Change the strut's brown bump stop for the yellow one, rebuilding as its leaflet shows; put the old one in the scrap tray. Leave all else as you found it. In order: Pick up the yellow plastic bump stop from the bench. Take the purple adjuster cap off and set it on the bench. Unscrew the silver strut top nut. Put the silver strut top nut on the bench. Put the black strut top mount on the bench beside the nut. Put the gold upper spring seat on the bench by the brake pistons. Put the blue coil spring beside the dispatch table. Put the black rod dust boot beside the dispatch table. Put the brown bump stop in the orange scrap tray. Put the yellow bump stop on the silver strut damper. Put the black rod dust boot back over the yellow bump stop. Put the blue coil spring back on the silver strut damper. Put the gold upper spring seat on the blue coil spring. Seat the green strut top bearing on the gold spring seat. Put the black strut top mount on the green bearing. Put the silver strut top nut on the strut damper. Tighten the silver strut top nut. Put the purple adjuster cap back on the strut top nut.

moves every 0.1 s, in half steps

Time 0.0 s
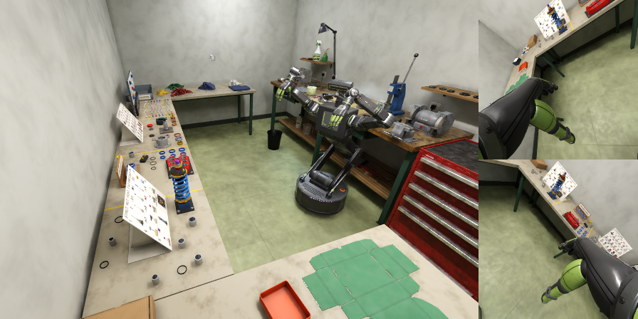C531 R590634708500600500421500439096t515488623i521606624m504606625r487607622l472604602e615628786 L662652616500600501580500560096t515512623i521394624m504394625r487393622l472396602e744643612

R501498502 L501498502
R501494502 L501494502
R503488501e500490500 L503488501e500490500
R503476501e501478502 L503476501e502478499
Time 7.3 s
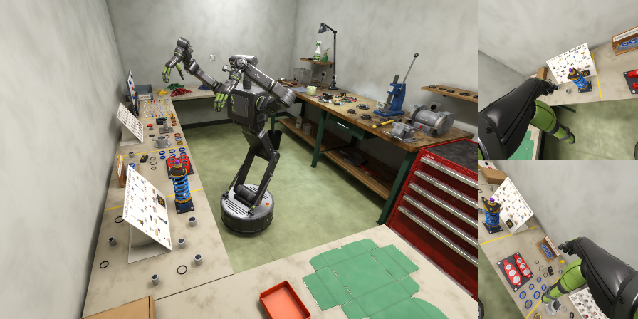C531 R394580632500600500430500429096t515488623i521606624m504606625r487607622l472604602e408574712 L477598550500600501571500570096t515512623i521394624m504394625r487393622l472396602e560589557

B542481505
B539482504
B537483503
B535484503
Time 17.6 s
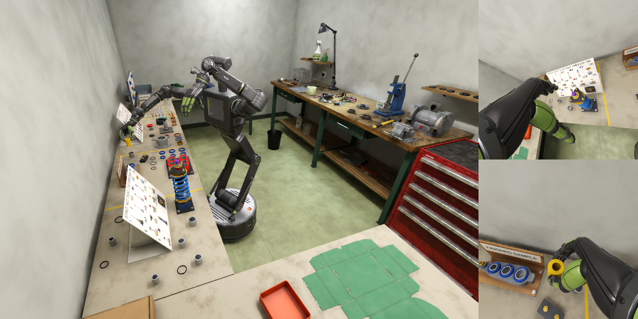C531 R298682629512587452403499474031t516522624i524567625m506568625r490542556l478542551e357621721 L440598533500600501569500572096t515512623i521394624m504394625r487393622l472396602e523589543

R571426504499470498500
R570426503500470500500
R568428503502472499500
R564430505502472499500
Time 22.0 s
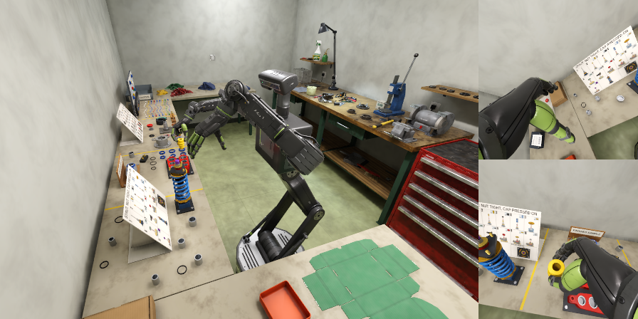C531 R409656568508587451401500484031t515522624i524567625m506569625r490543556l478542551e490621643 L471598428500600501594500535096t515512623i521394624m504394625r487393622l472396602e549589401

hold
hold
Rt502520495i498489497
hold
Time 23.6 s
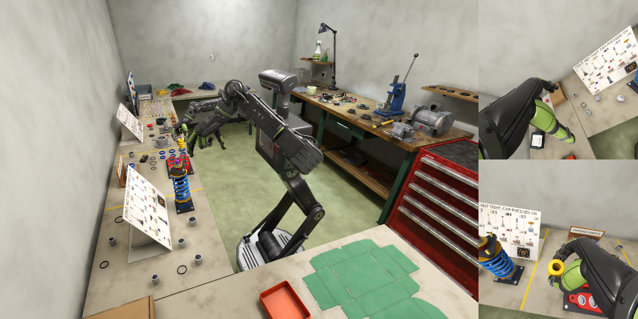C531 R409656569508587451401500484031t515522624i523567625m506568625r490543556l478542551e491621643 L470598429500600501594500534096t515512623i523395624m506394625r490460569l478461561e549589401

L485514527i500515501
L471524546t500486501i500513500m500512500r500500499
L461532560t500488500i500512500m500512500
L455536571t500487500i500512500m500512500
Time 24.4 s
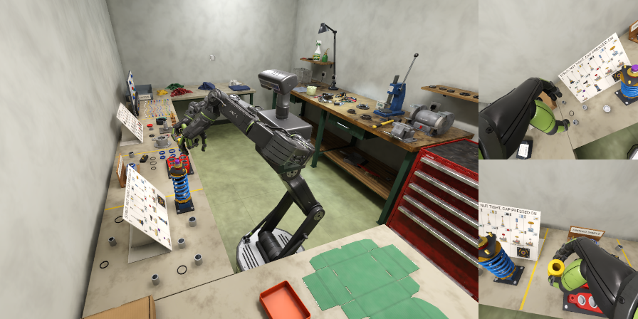C531 R409657569508587451401500484031t515522624i523567625m506568625r490543556l478542551e491620643 L453613455500600501594499534051t515486624i524421625m506420625r490460566l479461560e529587412

L452540575t501485498i499508499m500508498r500500497l500500498
L452540575499502503500t500495499i500503499m500503499r500500499l500500499
L453540572t500503500i500498500m501499500l500500501
L454540574r500500501l500500501
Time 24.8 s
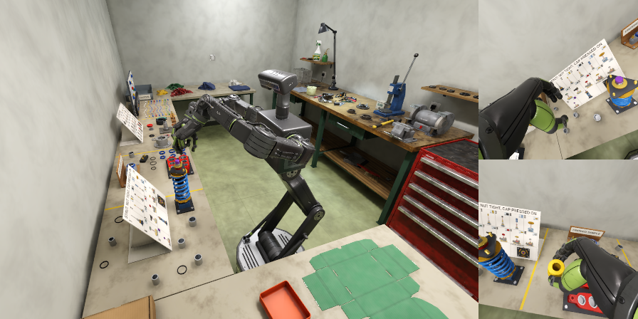C531 R409657569508587451401500484031t515522624i523567625m506568625r490543556l478542551e491621643 L441622472500600500594500533040t515479624i524425625m506424624r490460565l479461559e515588423

L454538574m500498501r500500501e446508564
L453538572e448510570
L452540575e449516574
L454540574e453520577
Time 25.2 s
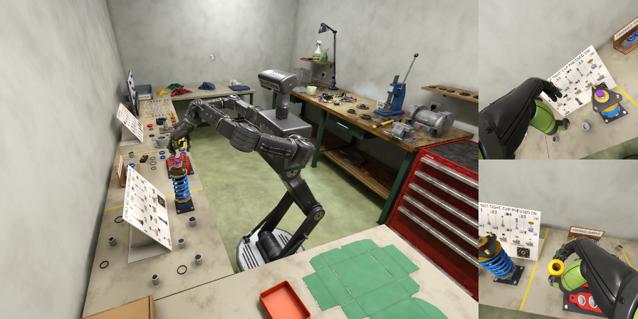C531 R409657569508587451401500484031t515522624i523567625m506568625r490543556l478542551e491621643 L430631489500600500594500533048t515485624i524422625m506422625r490460566l479461560e503590438

L453538572e456524580
L459540566e463528575
L466542554e469534564
L478542537e474544543
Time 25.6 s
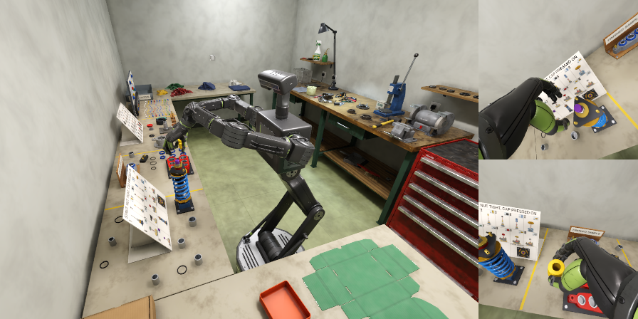C531 R409657569508587451401500484031t515522624i523567625m506568625r490543556l478542551e491621643 L419641504500600500594500533048t515485624i524422625m506422625r490460566l479461560e495596453

L491538516e481540518
L501528502
L504510499
L504500499500502500500
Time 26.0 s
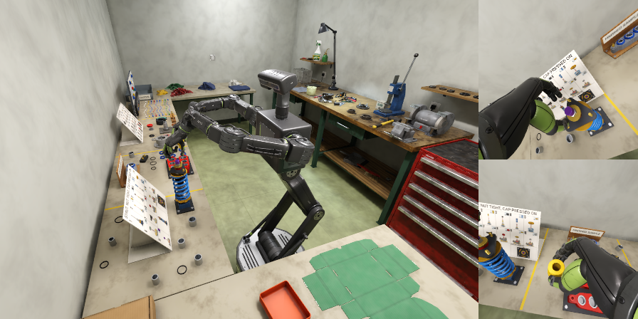C531 R409656569508587451401500484031t515522624i523567625m506568625r490543556l478542551e491620643 L418647506500600500594500533048t515485624i524422625m506422625r490460566l479461560e493602455

hold
L504498500500500500500t500498500i500501500m500501500
L503512501t500494500i500505500m500505500
L503534501
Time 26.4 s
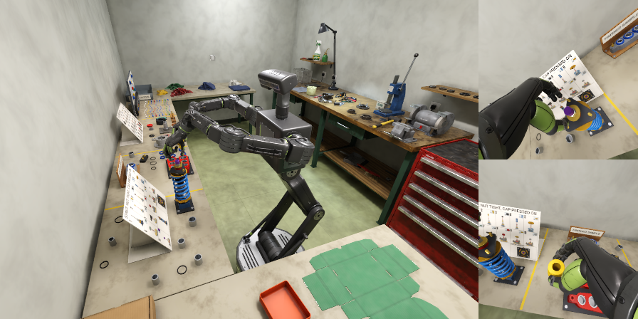C531 R409657569508587451401500484031t515522624i523567625m506568625r490543556l478542551e491620643 L418648506500600500594500533044t515483624i524423625m506423625r490460566l479461560e492602455

Rt503520495 L503542501i500505500m500505500
L503536501t500495500i500502500m500503500e494534500
L503522501t501483496i499508498m500508497r500500498l500499498e494530502
L504508499t500494499i500503500m500504499r500500499l500500499e495518504
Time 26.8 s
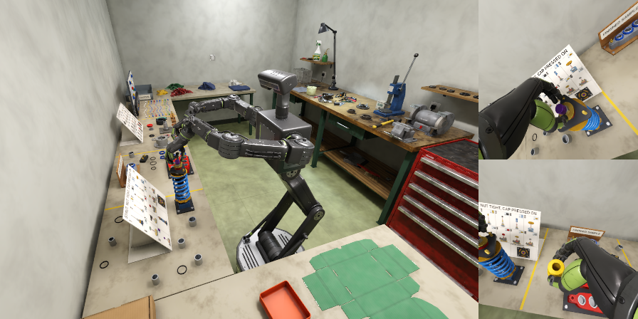C531 R409657569508587451401500484031t516522624i523567625m506568625r490543556l478542551e491621643 L418657507500600500594500533030t515474624i523429625m506430625r490460566l479461559e491608455

Lt500504501i500500501m500499501r500500501l500500501
Lt499508502l500500501
Lm500497501
Lt500502500
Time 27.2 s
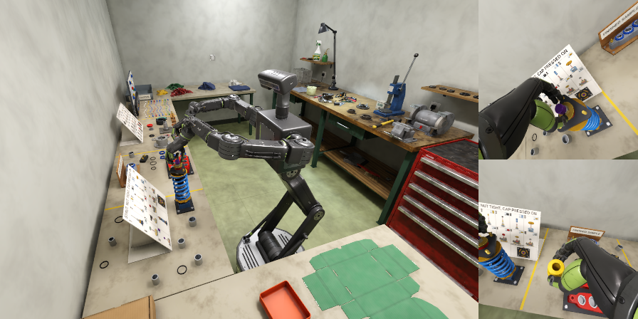C531 R409657569508587451401500484031t516522624i523567625m506568625r490543556l478542551e491620643 L418657507500600500594500533034t515478625i523429626m506429626r490460566l478461559e491609455

hold
Rt500521495 L506496498
L506494498
hold
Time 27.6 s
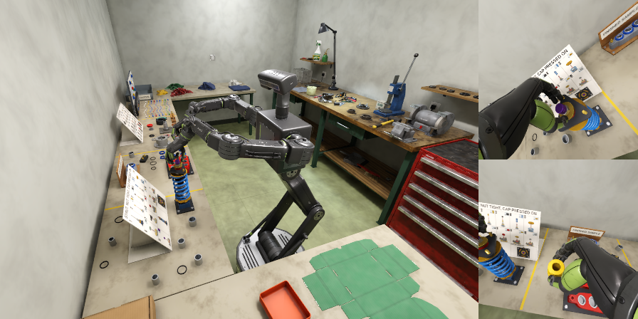C531 R409657569508587451401500484031t515522624i523567625m506568625r490543556l478542551e491620643 L418656507500600500594500533034t515478624i523429626m506429625r490460566l478461559e491609454

hold
Lt500499500i500503500m500502500
Lt500495500i500507500m500505500
Lm500505500
Lt500495500i500507500m500505500
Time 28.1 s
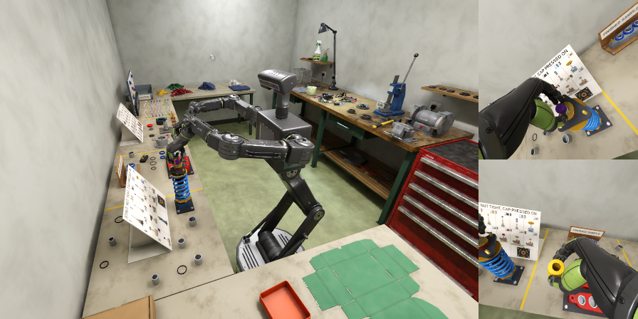C531 R409657569508587451401500484031t515522624i523567625m506568625r490543556l478542551e491620643 L418656507500600500594500533026t515475624i523435626m506433626r490460566l478461559e491609454

Lt500496500i500507500m500505500
Lt500496500i500507500m500505500
L504498499t500496500i500507499m500506500
Lt500501500i500502499m500506500
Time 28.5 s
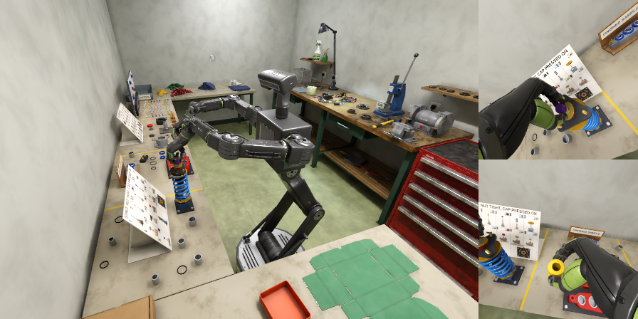C531 R409657569508587451401500484031t515522624i523567625m506568625r490543556l478542551e491620643 L418656507500600500594500533017t515472625i524440626m506439626r490460566l478461559e491609454

Lm500503500
Lt501487496i498509497m500505497r500500498l501500499
Lt502475492i498514496m500509495r500500497l501500497
hold
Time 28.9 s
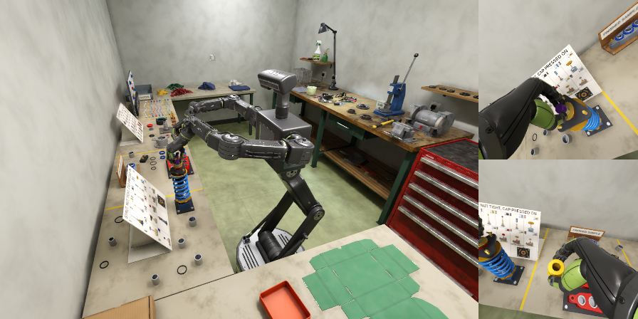C531 R409657569508587451401500484031t515522624i523567625m506568625r490543556l478542551e491620643 L418656507500600500594500533014t515470624i524442626m506441625r490460565l479461558e491609454

Lt502478493r500500497
L504496499t502478492i496513495m499510495r500500497l500500498
L504494499t502475491i496514494m499511494l500500498
L504490499t502478492i496513494m499510495r500500497l500499498
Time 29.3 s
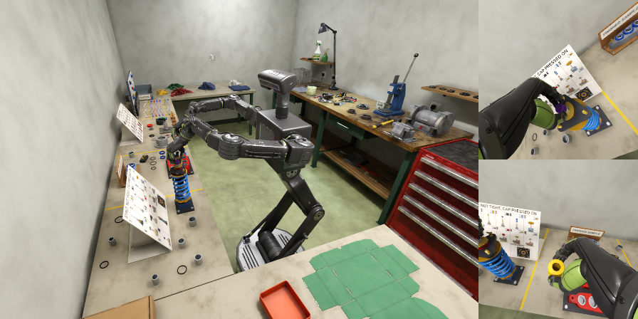C531 R409657569508587451401500484031t515522624i523567625m506568625r490543556l478542551e491620643 L418656507500600500594500533013t516469624i524442626m506441625r491460561l479461555e491609454

L504488499r500500497l501499498
L504486499t502475491i497515495m500511495l500499498
L504484499t503472489i497516494m500512494r500499497l500499498
L504482499t503471488i497517493m500513493l500499498
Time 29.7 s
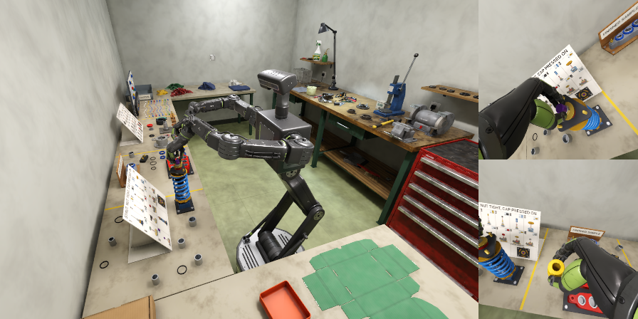C531 R409657569508587451401500484031t515522624i523567625m506568625r490543556l478542551e491620643 L418656507500600500594500533013t516469624i524442626m506440625r491460558l479459553e491609454

L504482499r499499498
L506488498r499499499l500499499
L504496499t502479493i497511496m499509496
L501496497t503480493r500498499
